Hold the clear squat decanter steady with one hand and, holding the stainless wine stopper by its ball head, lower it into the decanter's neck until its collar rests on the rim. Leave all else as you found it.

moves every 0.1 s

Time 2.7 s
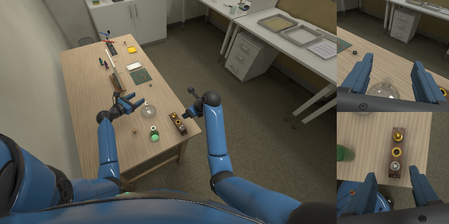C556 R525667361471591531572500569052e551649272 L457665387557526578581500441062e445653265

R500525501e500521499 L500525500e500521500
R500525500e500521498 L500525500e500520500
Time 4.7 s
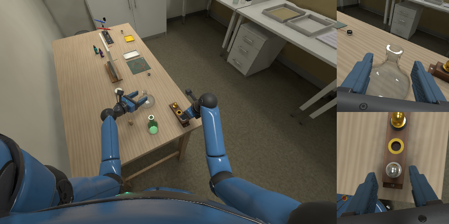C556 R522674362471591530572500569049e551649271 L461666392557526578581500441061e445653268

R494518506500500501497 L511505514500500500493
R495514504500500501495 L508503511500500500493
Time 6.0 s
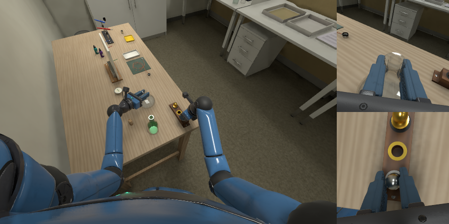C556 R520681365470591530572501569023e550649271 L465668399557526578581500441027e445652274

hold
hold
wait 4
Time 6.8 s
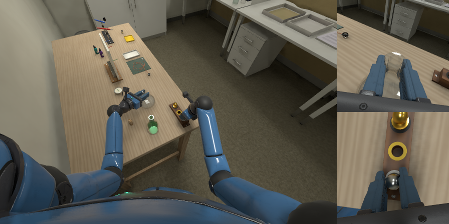C556 R520680365470591530572501569023e550649271 L465668398557525578581500441026e445652274

R500481500
R499476500
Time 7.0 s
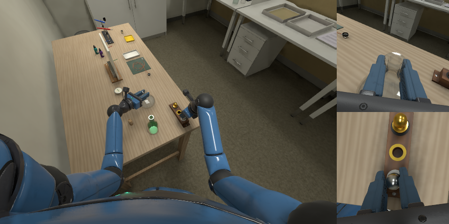C556 R520675365470591530572501569023e550648272 L465668398557525578581500441026e445652274

R497467502
R492458505
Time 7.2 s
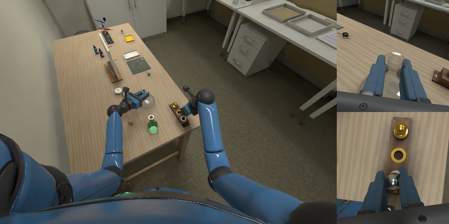C556 R519667365470591530572500569023e549647275 L465668399557525578581500441026e445652274

R483455510
R474457515
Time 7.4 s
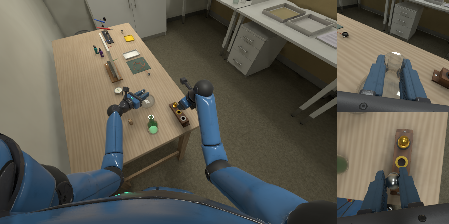C556 R514657368470591530572500569023e547645281 L465668399557525578581500441026e444652274

R466465520
R459475523
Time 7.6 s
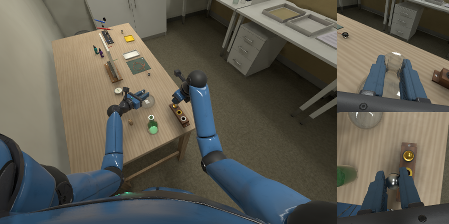C556 R506650372470591530572501569023e543640288 L465668399557525578581500441026e445652274

R455485525
R453491527501500500500
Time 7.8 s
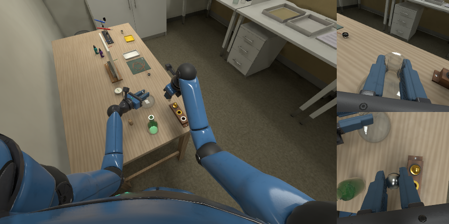C556 R496648378471591530572501570023e538635294 L465668398557525578581500441026e445652274

R453496528
R453499528
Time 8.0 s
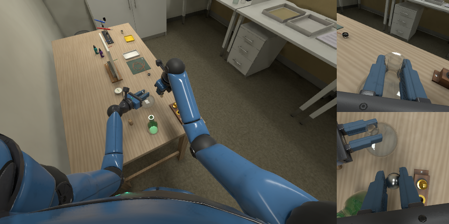C556 R485647384471591530572500570023e532629299 L465668398557525578581500441026e445652274

R453502527
R454503526501500500500
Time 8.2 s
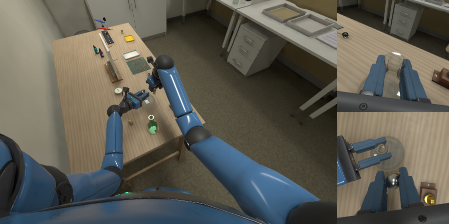C556 R475648390471591530572500570023e526623303 L465668398557525578581500441026e445652274

R461505522
R469506518
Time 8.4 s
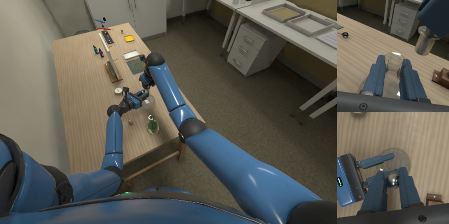C556 R467649394471591530572500570023e521615307 L466668398557525578581500441026e445652274

R480508512
R489508507
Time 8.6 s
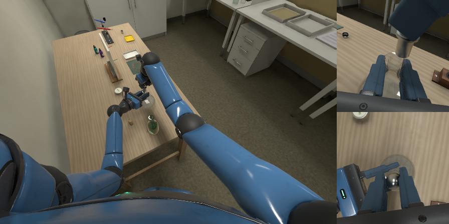C556 R463651396471591530572500570023e518610309 L466668398557525578581500441026e445652274

R496505503
hold
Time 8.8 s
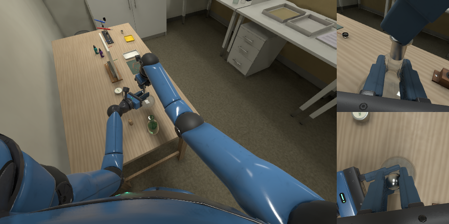C556 R462651397471591531572500570023e517609310 L465668398557525578581500441026e445652274

hold
hold
hold
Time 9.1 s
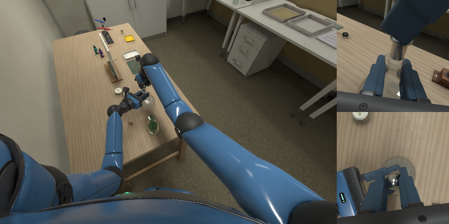C556 R462651397471591531572500570023e517609310 L465668398557525578581500441026e445652274

R501501501
R501503501
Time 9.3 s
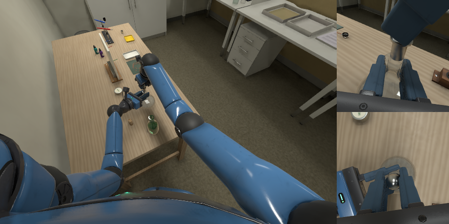C556 R462652397471591531572500570023e518609310 L465668398557525578581500441026e445652274

R500504500
R500506500
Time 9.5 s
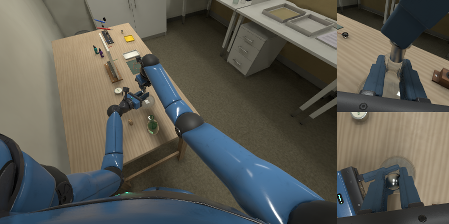C556 R462653397471591531572500570023e518609310 L465668398557525578581500441026e445652274

R500508500
R501510500
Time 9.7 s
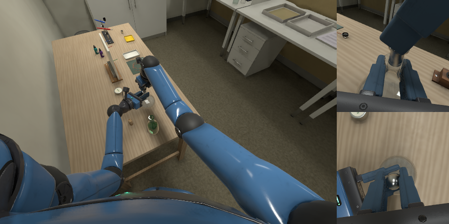C556 R462655397471591531572500570023e518609309 L466668399557525578581500441026e445652274

R500510500
R500510500
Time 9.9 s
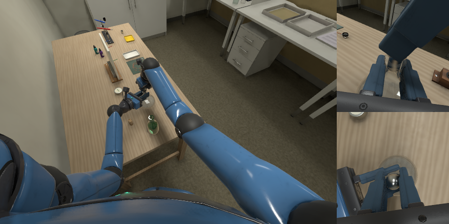C556 R462657397471591531572500570023e518610309 L466668398557525578581500441026e445652274

R500508500
R500505500
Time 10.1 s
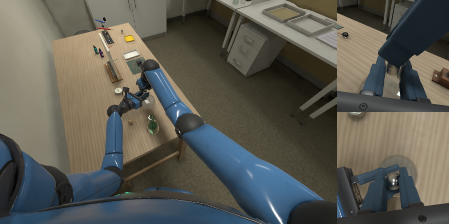C556 R462659397471591531572500570023e518610309 L465668398557525578581500441026e445652274

hold
hold
R500502500500500499523 L500501500500500500530
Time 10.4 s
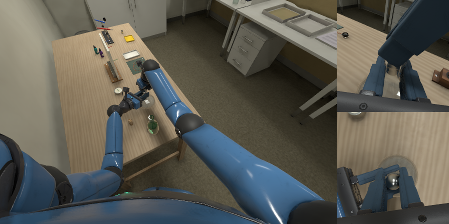C556 R462659397471590531572500569023e518610309 L465668399557525578581500441026e445652274

hold
hold
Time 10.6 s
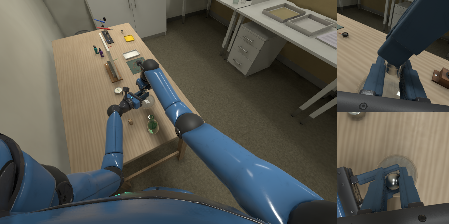C556 R462659397471591531572499569023e518610309 L465668399557525578581500441026e445652274

hold
hold
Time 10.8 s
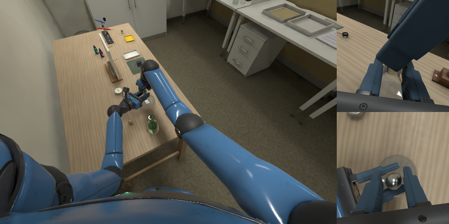C556 R462660397471591531572499569041e518610309 L465668398557525578581500441039e445652274

hold
hold
